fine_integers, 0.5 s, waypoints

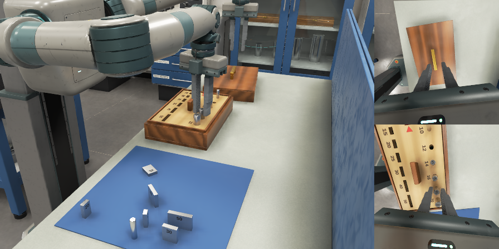R 526 -38 80, 0 0 -100, 96 -28 0, 25. L 531 403 164, 0 0 -100, 99 11 0, 32. Base. Camera 788 -891 484, -30 84 -45, 94 34 0
52576,-3801,8045,-25117,-18846,-35,2488,53110,40318,16355,20959,23401,-40,3179,0,0,0

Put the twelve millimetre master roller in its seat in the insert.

52681,-9837,14291,-25121,-18843,-58,2488,53094,40349,16356,20957,23400,-40,3179,-1,0,2
